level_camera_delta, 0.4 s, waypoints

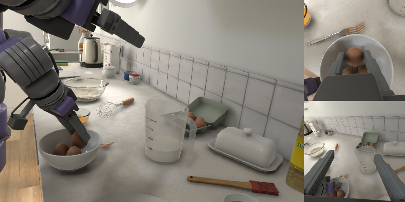R -59 11 382, 31 27 91, 86 33 -39, 80. L -167 279 557, 23 82 52, 85 9 -51, 38. Camera 359, 2 31 95, 100 -6 0

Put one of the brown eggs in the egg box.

R500500500 L516442537499503501498
